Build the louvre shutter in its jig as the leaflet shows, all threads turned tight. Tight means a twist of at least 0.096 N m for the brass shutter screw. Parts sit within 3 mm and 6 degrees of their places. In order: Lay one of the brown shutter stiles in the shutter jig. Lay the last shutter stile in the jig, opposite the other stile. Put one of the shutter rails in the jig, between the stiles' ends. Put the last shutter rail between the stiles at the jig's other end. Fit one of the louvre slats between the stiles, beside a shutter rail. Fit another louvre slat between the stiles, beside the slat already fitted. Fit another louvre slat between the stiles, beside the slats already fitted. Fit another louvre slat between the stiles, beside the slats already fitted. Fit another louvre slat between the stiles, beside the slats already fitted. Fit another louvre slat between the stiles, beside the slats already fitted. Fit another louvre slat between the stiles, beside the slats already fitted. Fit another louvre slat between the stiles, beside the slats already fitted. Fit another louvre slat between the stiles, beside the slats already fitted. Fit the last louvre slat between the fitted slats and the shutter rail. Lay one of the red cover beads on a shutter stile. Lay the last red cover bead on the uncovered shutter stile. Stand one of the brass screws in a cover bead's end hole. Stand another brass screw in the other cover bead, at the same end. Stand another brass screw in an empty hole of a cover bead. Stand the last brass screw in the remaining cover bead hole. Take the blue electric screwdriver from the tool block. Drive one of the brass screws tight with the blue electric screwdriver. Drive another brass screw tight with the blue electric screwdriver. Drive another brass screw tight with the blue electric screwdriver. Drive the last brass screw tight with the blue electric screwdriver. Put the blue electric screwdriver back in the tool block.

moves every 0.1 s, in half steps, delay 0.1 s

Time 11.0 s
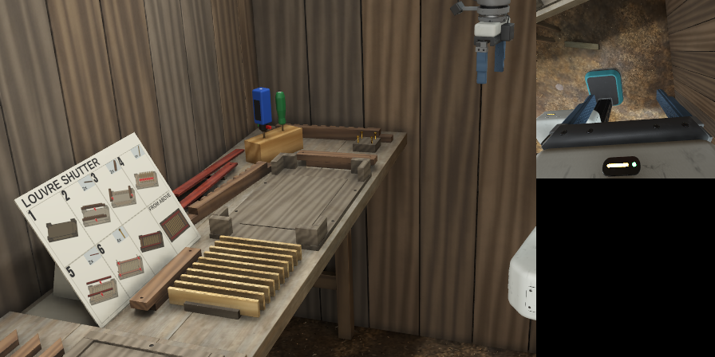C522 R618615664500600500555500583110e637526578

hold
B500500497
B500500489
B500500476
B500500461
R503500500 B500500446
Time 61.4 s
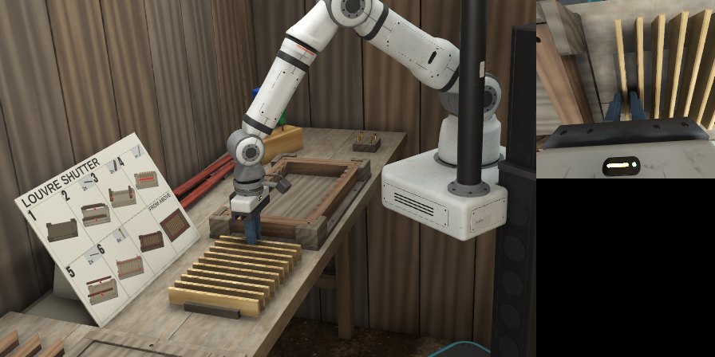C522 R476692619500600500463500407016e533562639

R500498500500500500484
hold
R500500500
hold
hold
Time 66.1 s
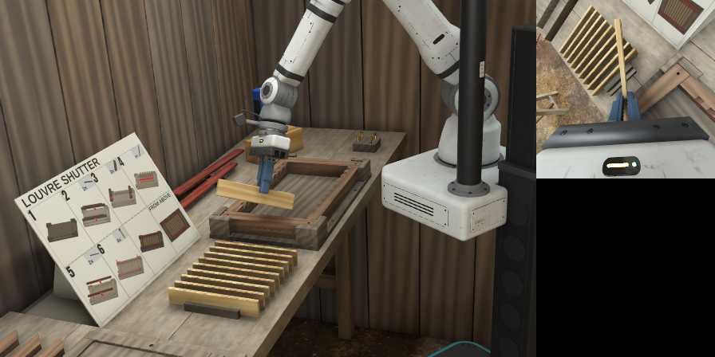C522 R482666635477587456452529583007e551541663

R519498529482534487500
R523508539482532487500
R523514544483532485500
R523520547482532484500
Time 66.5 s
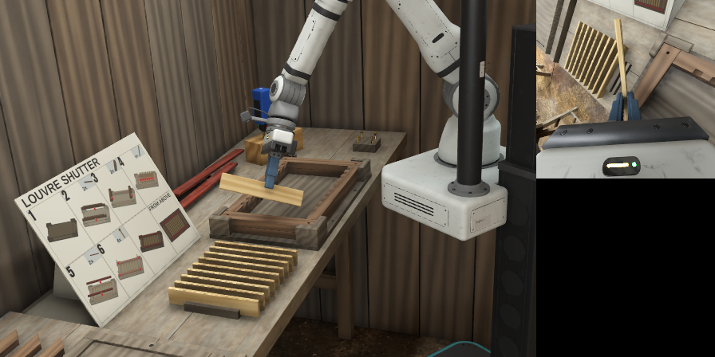C522 R486667642474584452477543587007e553540667

R523524550482532484500
R523526553482532484500
R526528553482532484500
R526530553482530484500
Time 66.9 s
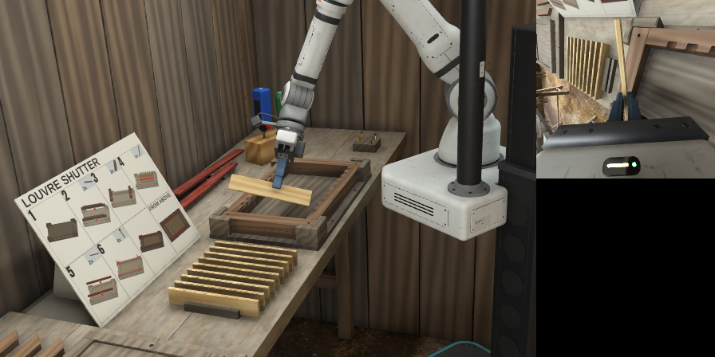C522 R491672652472580447502556583007e551542675

R524530554483530483500
R520526547485526484500
R515520536489518488500
R509510519494510494500
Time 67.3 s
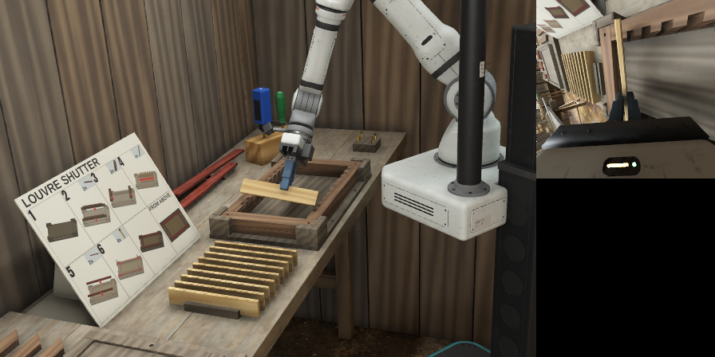C522 R495677662470577444523563574007e548546684

hold
hold
hold
R497508494
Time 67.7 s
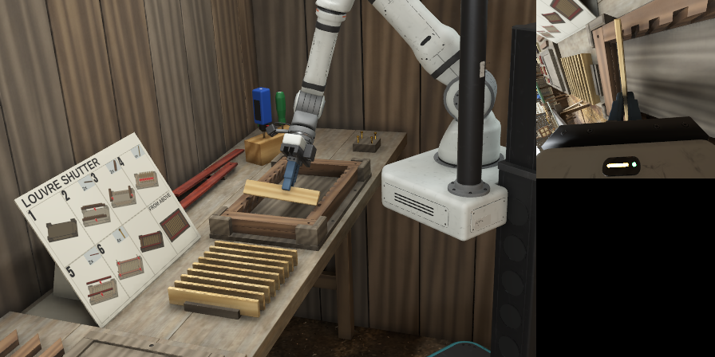C522 R496678664470577443528564572007e547547686

R496516487499502501500
R496520484500502503500
R496518484
R499512487
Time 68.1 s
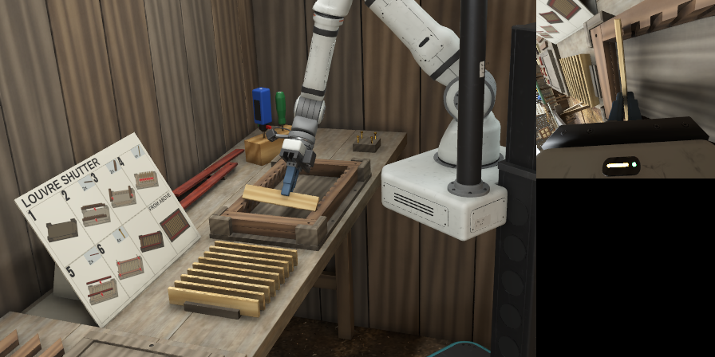C522 R495681662468576444528564571007e545549686

R500508492499498499500
R497510491497496494500
R495514489497492491500
R492522483497492491500
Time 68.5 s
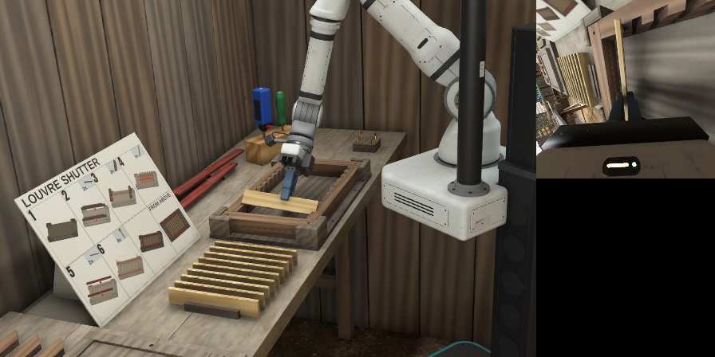C522 R495684660471576442528564571007e542551685

R491526479497494494500
R491526479
R492522483
R496512490
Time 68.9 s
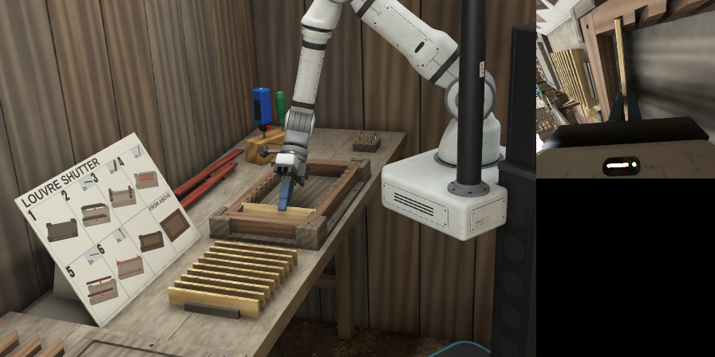C522 R493689656476577440528564571007e537555684

hold
hold
R499502499500500500510
R499502499500500500509
hold
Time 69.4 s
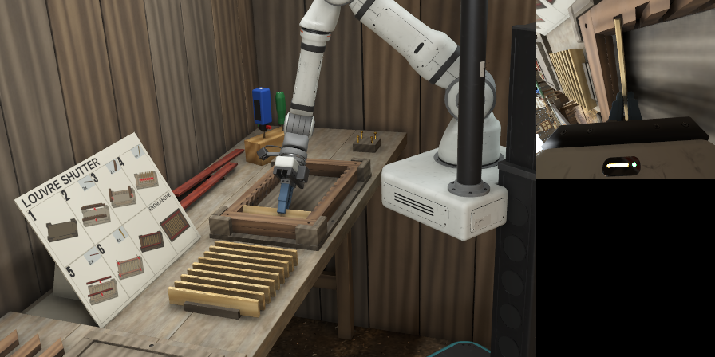C522 R492690655476576440528564571007e536557683

hold
hold
hold
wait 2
R507478516
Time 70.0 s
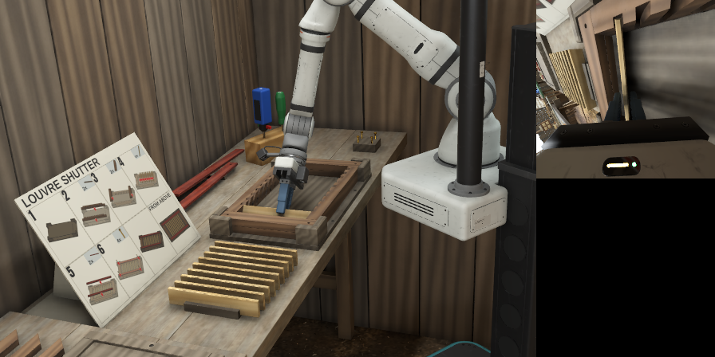C522 R492690655476576440528564571016e535557683

R512458527501500499500
R512452516509500497500
R505462485514500495500
R493476443524500491500
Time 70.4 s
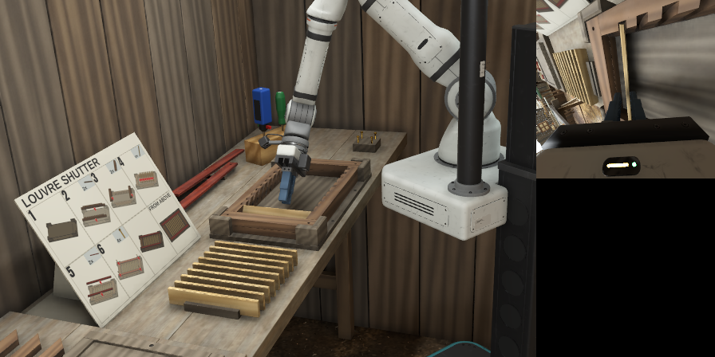C522 R494683658477579443528561574016e541551684

R484488416531500487500
R477496403534500487500
R470500404534500487500
R468504409533500485500
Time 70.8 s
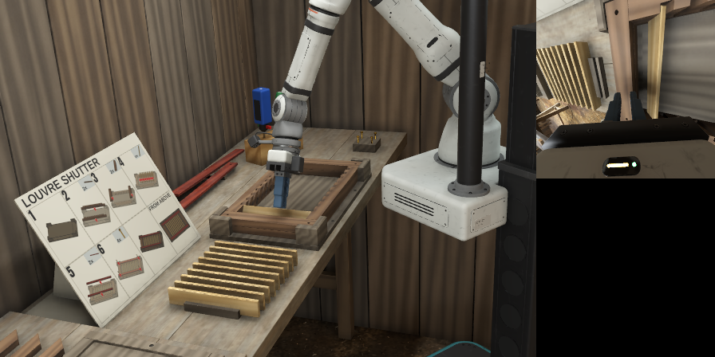C522 R491680641485591462533541585016e545546667

R467506410533500485500
R465510409534502487500
R467514407534502487500
R472514419531502489500
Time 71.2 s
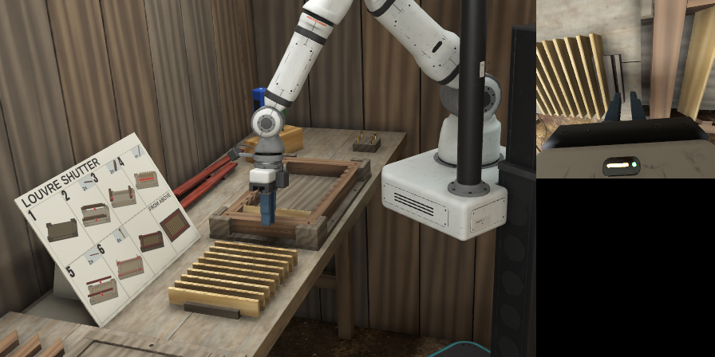C522 R485682624493598481535520592016e543549649

R479514434524500491500
R488508462514500495500
R496504484
R499500499
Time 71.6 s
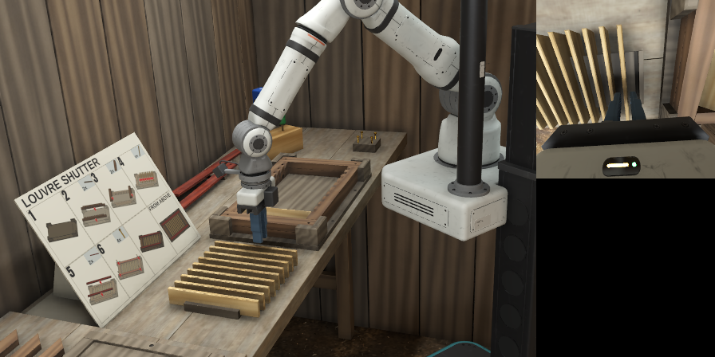C522 R481684610500600499536501593016e539557636

R500498500500502500500
hold
R500500500
hold
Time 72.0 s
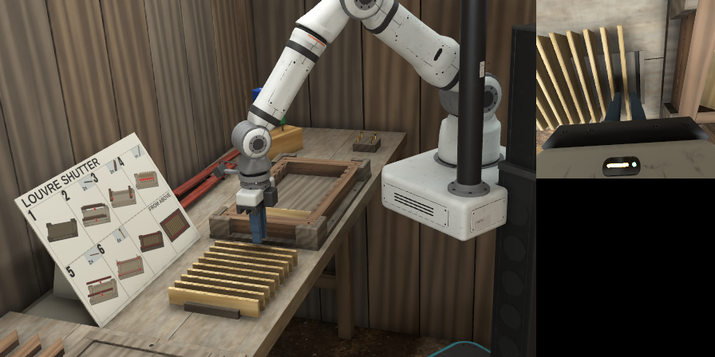C522 R480684610500600500537500593016e539558635

R501512501
R501526501500498500500
R501536501
R500536503
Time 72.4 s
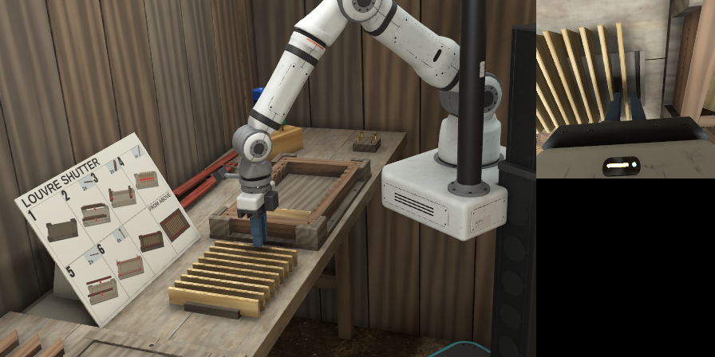C522 R480688610500600500536500593016e538559635

R500524500
hold
hold
R500498500500500500484
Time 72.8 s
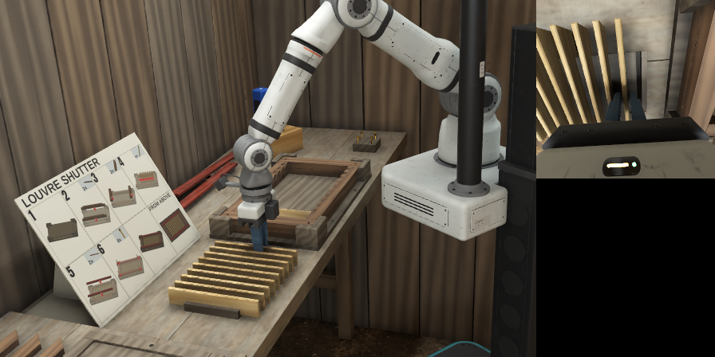C522 R480692610500600500536500593016e535562634

hold
hold
hold
hold
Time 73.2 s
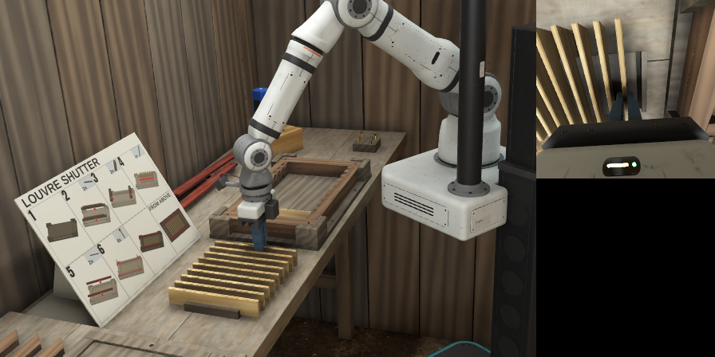C522 R480692610500600500536500593007e535562634

hold
R500472500
R501444501
R503426509499500501500
R507428521494500503500
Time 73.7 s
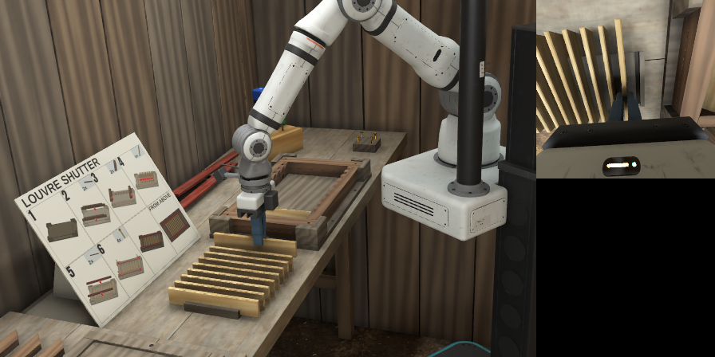C522 R481685610500600500536500593007e538559635

R513444551484502507500
R525466581476502512500
R532486600468502516500
R531496603468500516500
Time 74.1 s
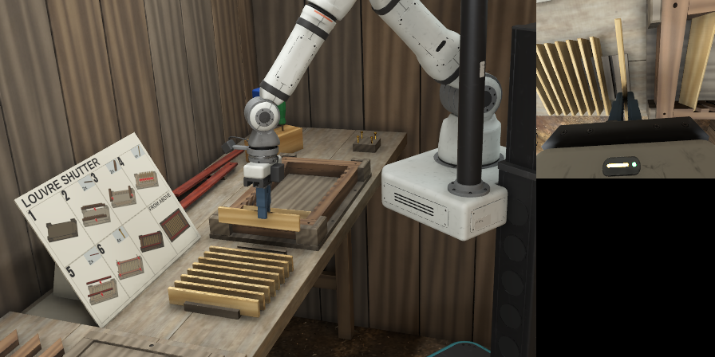C522 R483675620495599490536512592007e545548645

R530504598470500515500
R529508591473500515500
R530510593473502515500
R530510598471502516500
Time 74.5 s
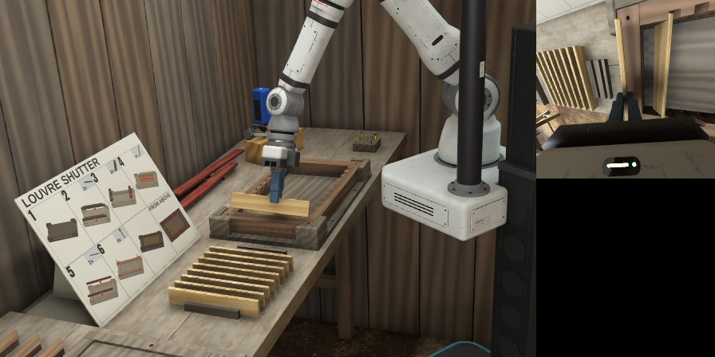C522 R490676642483593466534538586007e549542662

R531512603471500516500
R531512603473500515500
R529508591476500512500
R524506574481500509500
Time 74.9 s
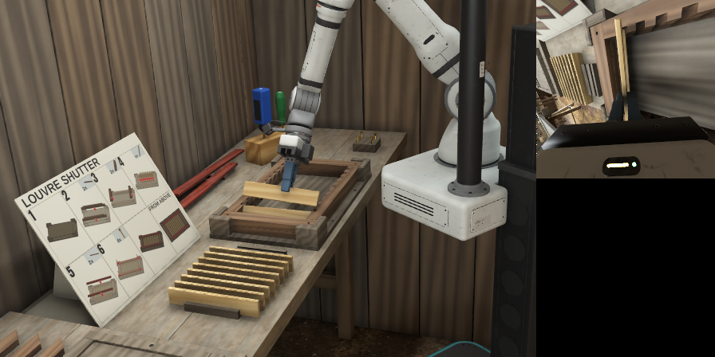C522 R496678664473581449530558576007e549544681

R514504544490500507500
R505502517
hold
hold
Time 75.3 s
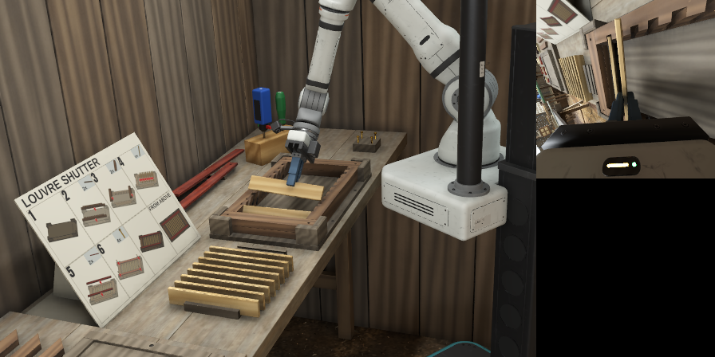C522 R499679672470577443528564572007e549547691

R497506494
R496514487499500501500
R495518483500502503500
R496516484
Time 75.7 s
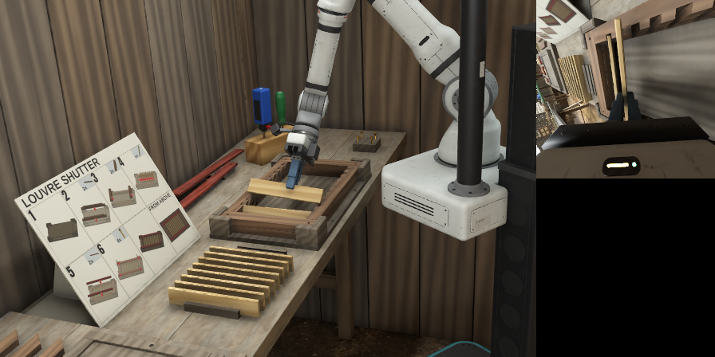C522 R498681670469576443527564571007e547548691

R499512487
R502510490499498499500
R497510491497494494500
R495514489496492490500
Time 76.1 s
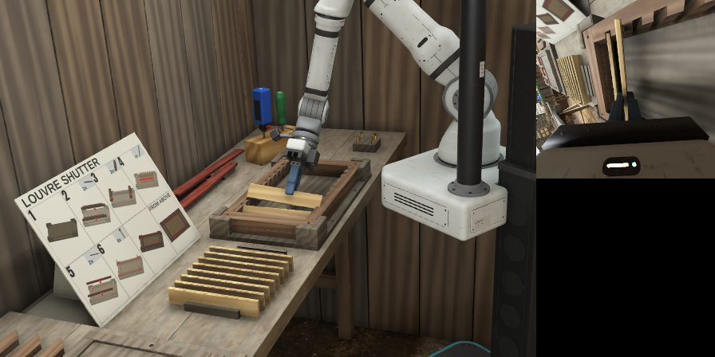C522 R498683668469576443527564571007e545550690

R492520483497492491500
R491526479497494494500
R491526479
R492522483
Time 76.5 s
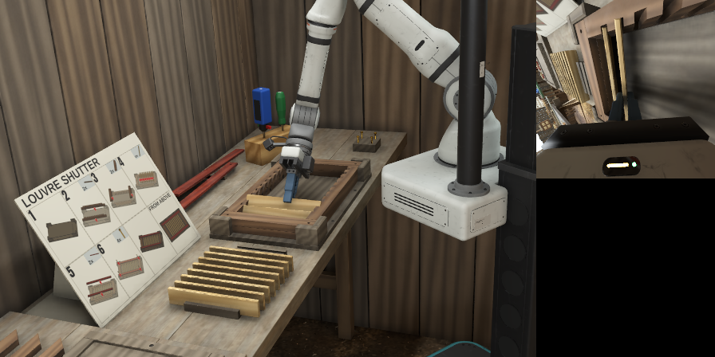C522 R496687665476577440528564571007e540554689

R496512490
hold
hold
R499500499500500500510
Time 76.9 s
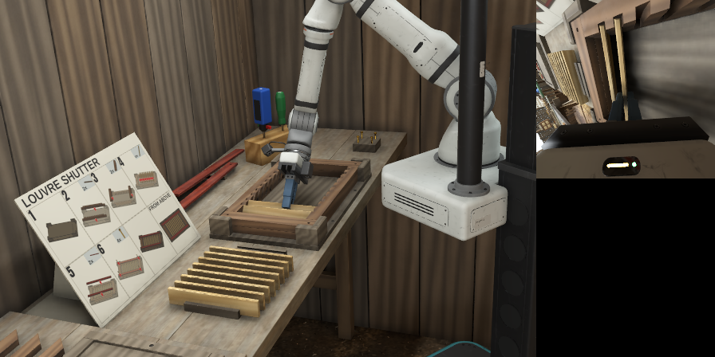C522 R495690662476576440527564571007e537557689

R499500499500500500509
hold
hold
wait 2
R507478516
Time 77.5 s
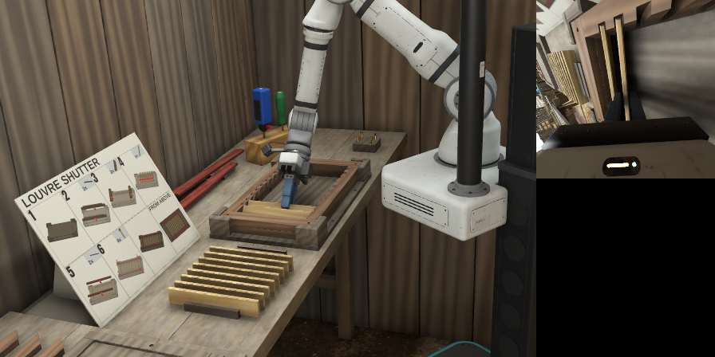C522 R495690662476576440527564571016e537557689

R512458527501500499500
R510452513507500499500
R498462480513500496500
R485478437520500492500
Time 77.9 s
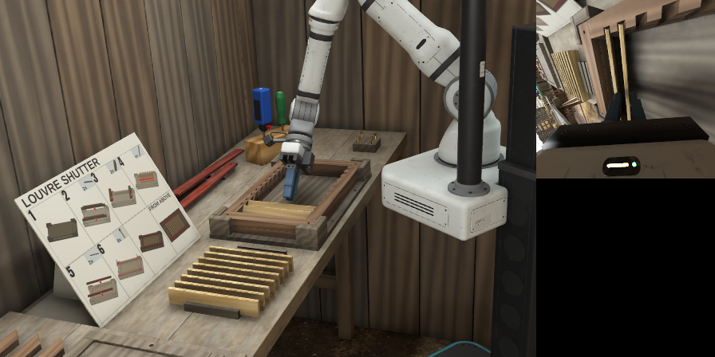C522 R497683666477578441528563572016e543551689

R478490410524500488500
R473496396527500488500
R467498396529500489500
R466500400529500489500
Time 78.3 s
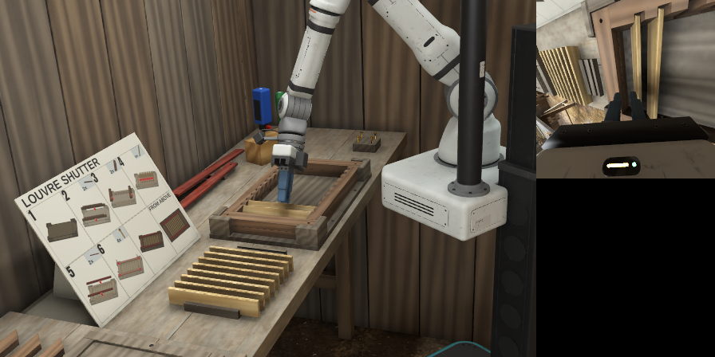C522 R493680649483588455532548582016e545546672

R464500402530500488500
R464504402530500488500
R464508399530502488500
R466514400530502488500
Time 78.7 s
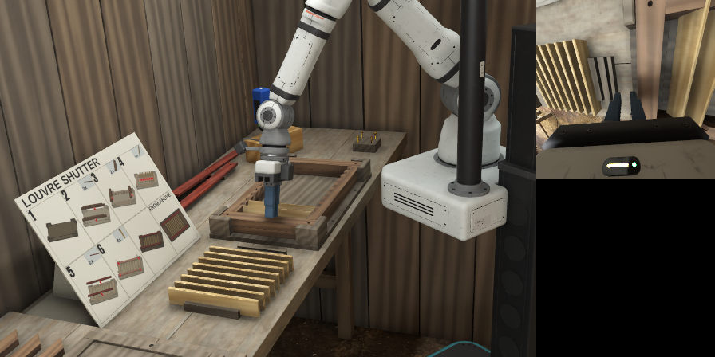C522 R486681629490596475534527590016e544548653

R467514402530502488500
R472512416524500491500
R479510434519500493500
R488506464511502497500
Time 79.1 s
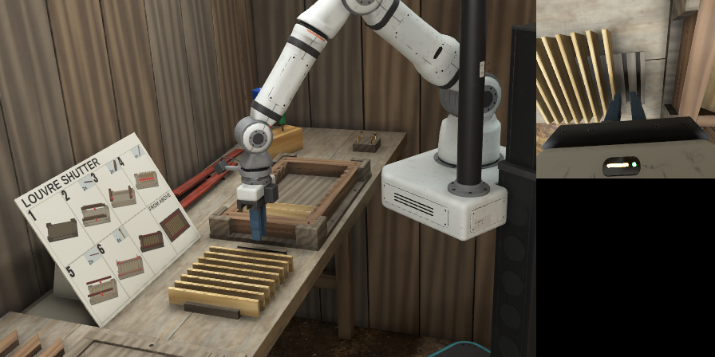C522 R480683610498600493536507593016e539557636

R496502487504502499500
R500500500
hold
hold
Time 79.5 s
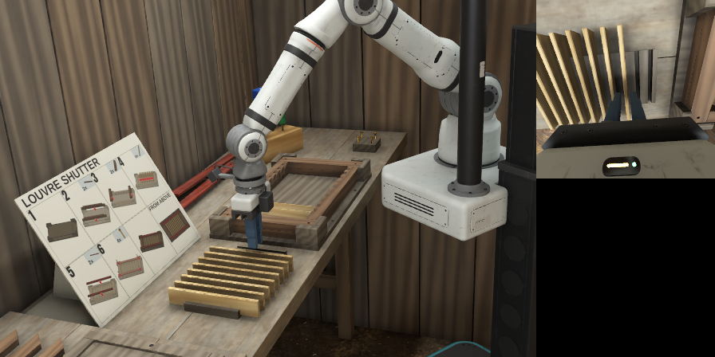C522 R478684604500600500536500593016e538560632

hold
R500514500
R500530500
R500538500
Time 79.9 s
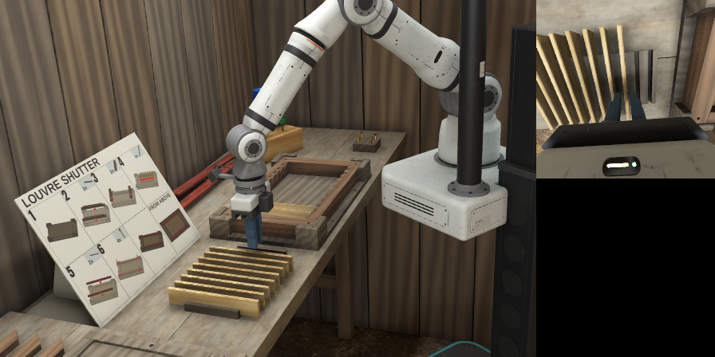C522 R478684604500600500536500593016e537561632

R500532500
R500518500
R500508500
hold
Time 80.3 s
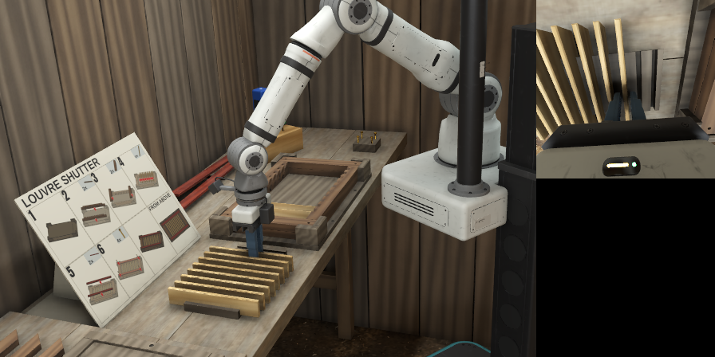C522 R478691604500600500536500593016e535564631

R500500500500500500484
hold
hold
hold
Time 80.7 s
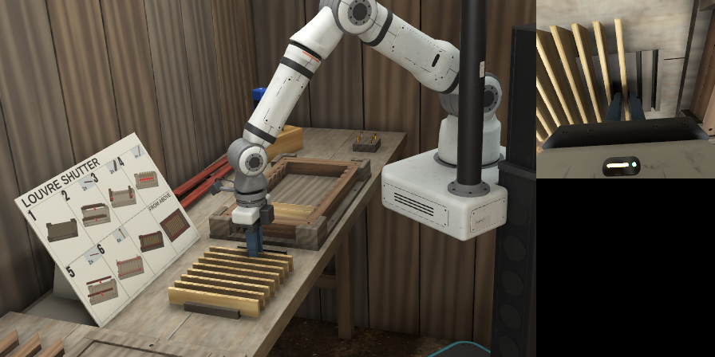C522 R478692604500600500536500593010e535565631

hold
hold
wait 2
R500472500
R501446501
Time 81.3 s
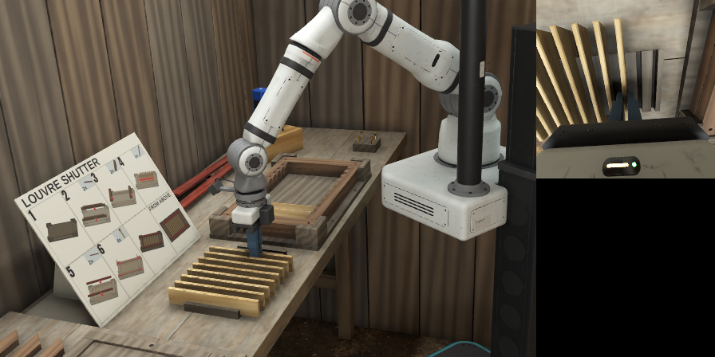C522 R478692604500600500536500593007e535565631

R503430506
R505434514497500503500
R513446540491500505500
R522460567484500507500
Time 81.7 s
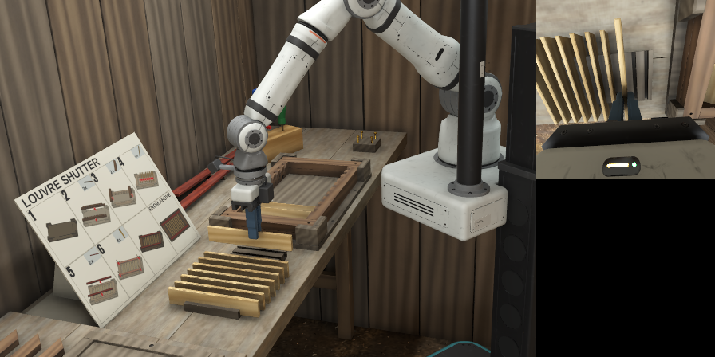C522 R478680605499600499536501593007e540557634

R529478588480500508500
R530492596480500511500
R532500597480502511500
R532502597477502511500
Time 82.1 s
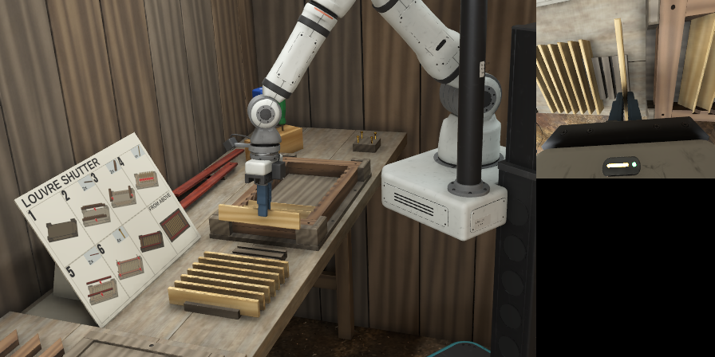C522 R484674624492598484536518592007e546547647

R529506594474500514500
R529508591473500515500
R530510593474500514500
R529508594476500512500
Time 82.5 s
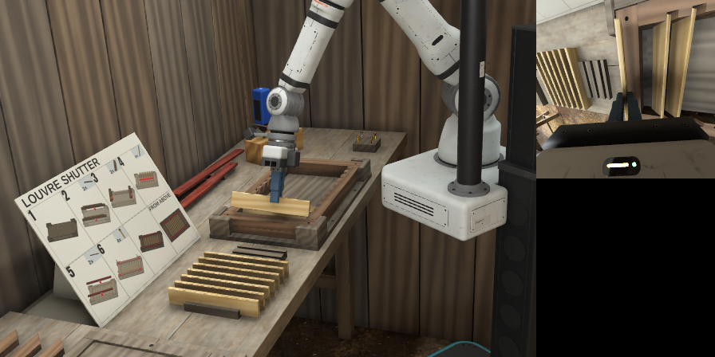C522 R490676643483593467534537586007e549542662

R530508596476500512500
R532508594478500512500
R533508596480500511500
R533508593481500509500
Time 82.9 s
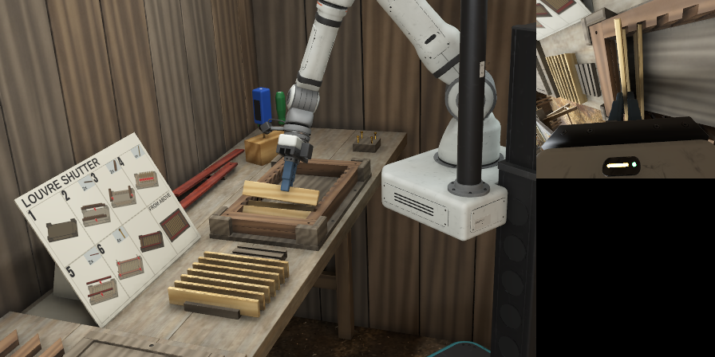C522 R496677663475584452531554578007e549543679

R526506580484500510500
R521504560487500507500
R512502533
R504500513
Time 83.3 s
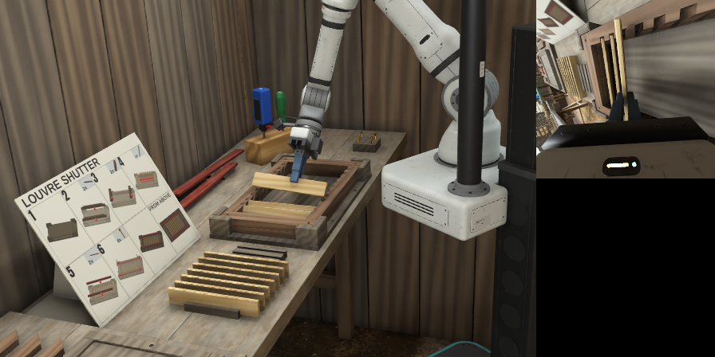C522 R501678677471577444528563572007e550547694

R501500501500500500500
hold
hold
R497508494
